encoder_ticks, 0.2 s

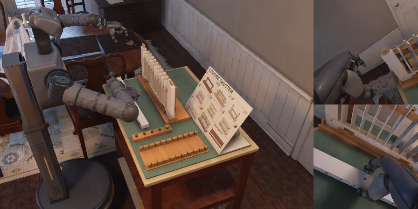R joints 69 32 -96 121 26 -74 103, 458 -11 53, 0 26 -97, 100 1 0, 37, tips 15 21 124, 24 73 125, 6 73 125, -10 41 57, -21 39 53. L joints 91 74 -71 131 53 -76 62, 518 285 326, 35 2 -94, -94 -5 -35, 43, tips 15 -7 124, 15 -86 125, 6 -43 74, -10 -40 66, -22 -39 59. Torso joints 733. Base. Camera 47 -1435 1191, 30 72 -63, 92 -39 -1
2829,2415,951,3421,2347,1207,3221,37,15,21,124,24,73,125,6,73,125,-10,41,57,-21,39,53,3079,2888,1237,3539,2651,1188,2755,43,15,-7,124,15,-86,125,6,-43,74,-10,-40,66,-22,-39,59,733,0,0,2048

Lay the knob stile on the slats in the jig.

2857,2421,976,3452,2372,1179,3207,22,17,49,116,22,59,122,5,59,121,-10,41,57,-21,41,51,3079,2888,1237,3539,2651,1188,2755,43,15,-7,124,15,-86,125,6,-43,74,-10,-40,66,-22,-39,59,733,0,0,2048
